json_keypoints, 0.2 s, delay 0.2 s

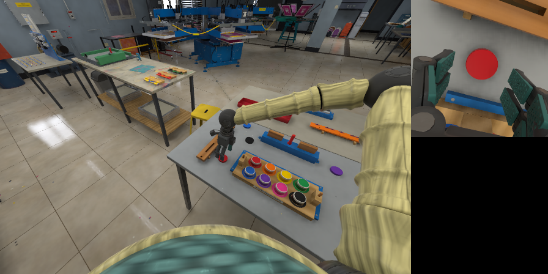R 646 -149 66, 0 0 -100, 76 -64 0, 76. Base. Head -4 43. Camera 133 -6 679, 72 -6 -69, -8 -100 0
{"arm": {"points": [646.7, -149.4, 186.3, 609.9, -118.5, 66.4, 683.1, -180.3, 66.2]}, "base": [0.0, 0.0, 0.000], "head": [-0.078, 0.758]}

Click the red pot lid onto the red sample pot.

{"arm": {"points": [647.3, -149.1, 171.3, 611.3, -117.6, 51.3, 684.6, -179.4, 51.3]}, "base": [0.1, 0.0, 0.000], "head": [-0.076, 0.758]}
